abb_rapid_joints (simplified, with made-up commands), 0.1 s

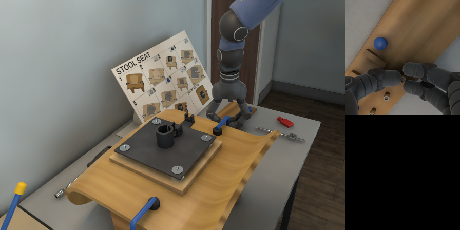R joints 25 125 -77 110 -37 16 -72, 201 -883 19, -1 1 -100, -93 36 1, 2, tips 0 -13 158, 15 10 159, -15 12 160. Torso joints 600. Base. Camera 601 -107 625, -21 -81 -54, -95 29 -7
MoveAbsJ [24.6,125.2,-76.7,110.4,-37.4,15.8,-71.5], v10, fine, tool0;
g_MoveTo 1.7;
Set_thumb [0.0,-13.2,158.3];
Set_index [15.2,9.9,159.4];
Set_middle [-15.2,12.2,160.4];
Set_torso [599.7];
Set_base [0.0,0.0,0.0];

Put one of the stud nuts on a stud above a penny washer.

MoveAbsJ [24.6,125.3,-76.6,110.4,-37.4,15.9,-71.5], v10, fine, tool0;
g_MoveTo 0.0;
Set_thumb [0.0,-10.3,156.6];
Set_index [15.2,8.7,158.9];
Set_middle [-15.2,9.3,158.6];
